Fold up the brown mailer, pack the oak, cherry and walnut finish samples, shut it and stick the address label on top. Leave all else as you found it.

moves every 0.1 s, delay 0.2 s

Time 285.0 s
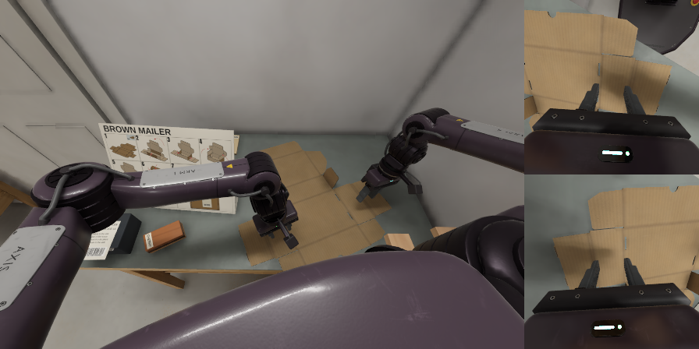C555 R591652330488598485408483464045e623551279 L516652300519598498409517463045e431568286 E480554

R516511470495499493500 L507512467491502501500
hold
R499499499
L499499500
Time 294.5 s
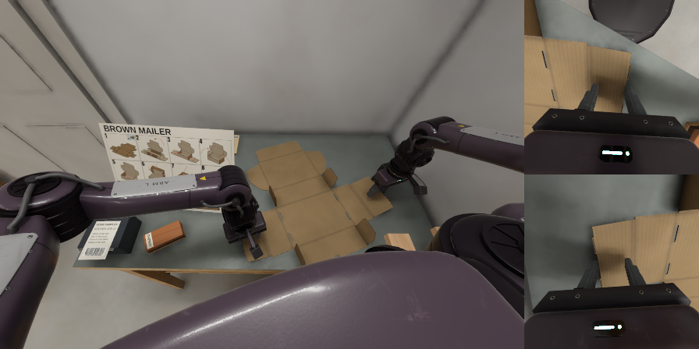C555 R605659343495600498406495467048e622551282 L491660301505600502406505466048e420569283 E480554

R489493495497499508500 L512490502503500492500e491494498
R505496501494499515500 L496494497505500485500
R516503505494499516500 L483502492506500483500
R519509506496500512500 L478511490505500487500
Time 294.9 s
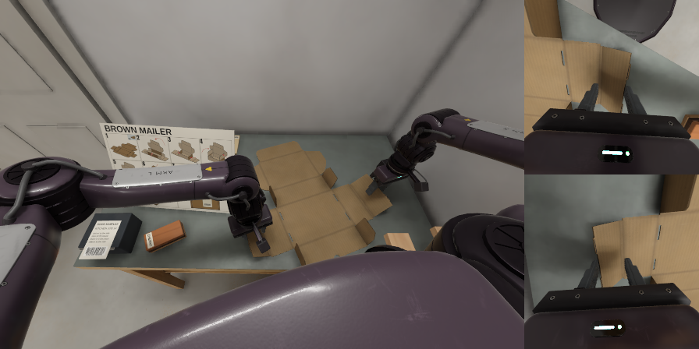C555 R601653342492600497406491466046e623550280 L495653303507600503406508466047e421564285 E480554

R515510504498500507500 L483512491503500492500
R507505501500500503500 L493506496
hold
hold
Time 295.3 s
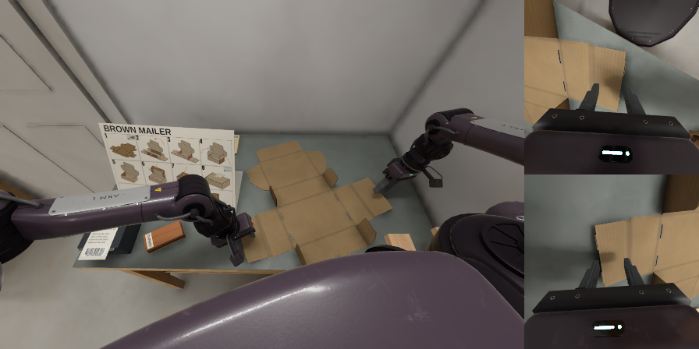C555 R609656344473596490410471467045e621552286 L488657299527596510410529467045e401568272 E480554

R500499499 L499499498
hold
R499507499499500502500 L499507500501500498500
R500521499498500505500 L500522502502500494500
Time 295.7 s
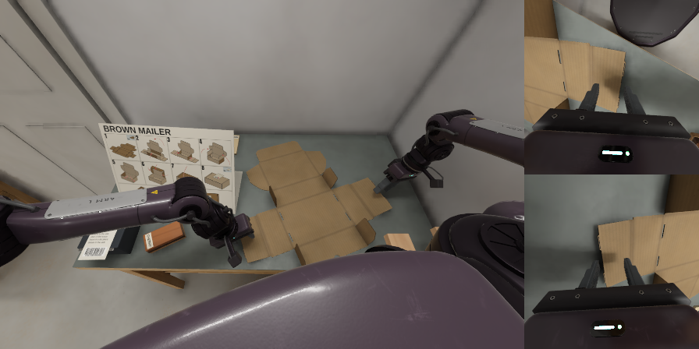C555 R609657344472596490410471467045e620552286 L487657299527596510410529467045e400568271 E480554

R498522499496500510500 L503523503503500490500
R491509496495501514500e486511524 L509509504505500486500
R488495494495501516500 L511496503506500483500
R488491494494499517500 L512491503507500482500
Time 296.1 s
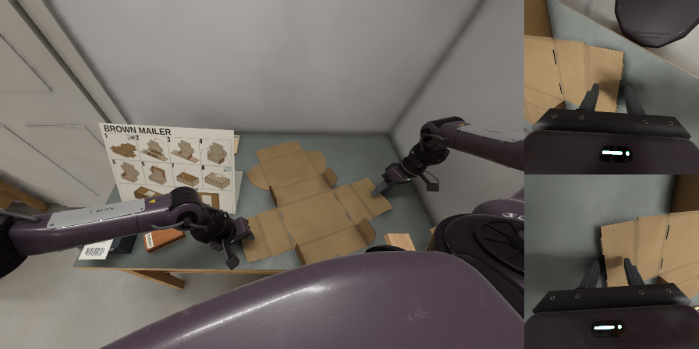C555 R609664344464592486413462468045e617556292 L488664300535593513413537468045e398573267 E480554

R491486496495500513500 L510485503505500487500
R490480498499500505500 L508481503
R492483497 L506484501
R496491496500500499500 L503492499
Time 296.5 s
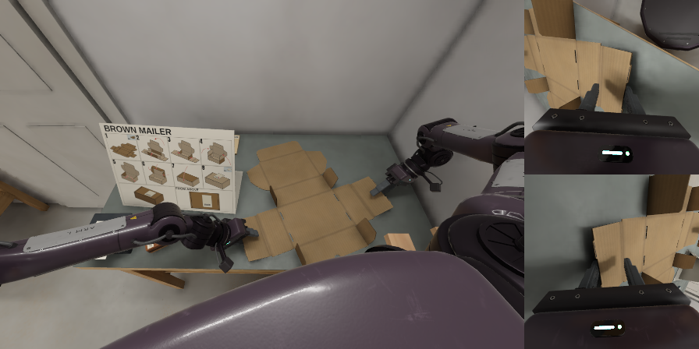C555 R605660342444581480424441473045e611560300 L493660302555581520423558472045e391576258 E480554

hold
hold
hold
L500499499
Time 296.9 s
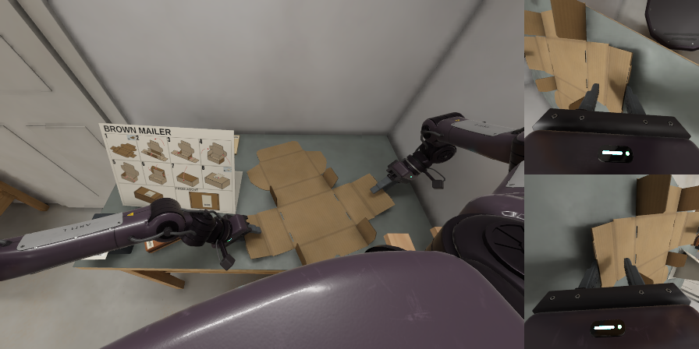C555 R603656342445581480424441472045e613557297 L494656303555581520424559472045e391574259 E480554

L500499498
R499500497
R499500496
R499499497
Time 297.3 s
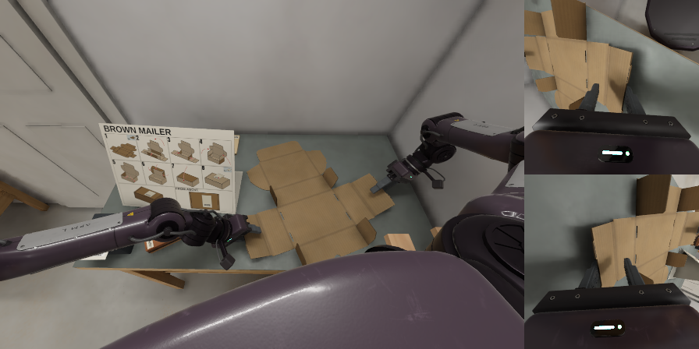C555 R603656342445581480424441472045e613557297 L494656302555581520424559472045e391574259 E480554

hold
hold
R494490497501501499500 L505490501500500502500
R488479495502501497500 L511480503499500504500e510488519
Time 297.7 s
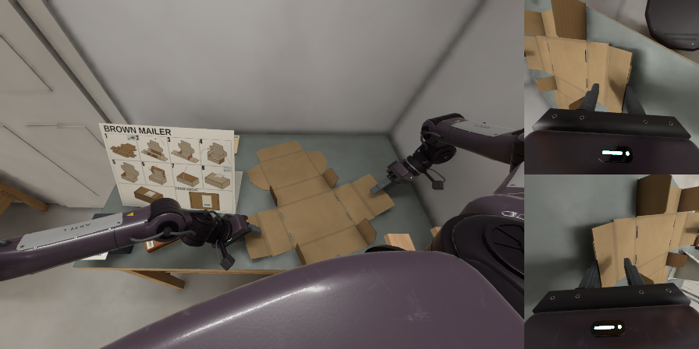C555 R603656341445581480424441472045e614557297 L494656302555581520424559472045e391574259 E480554

R484471493503501497500 L516472504499500503500e514484523
R481468492504501498500 L519468506499500503500
R475468490504502498500 L524468508499500503500
R469470488503502498500 L530470510499500503500
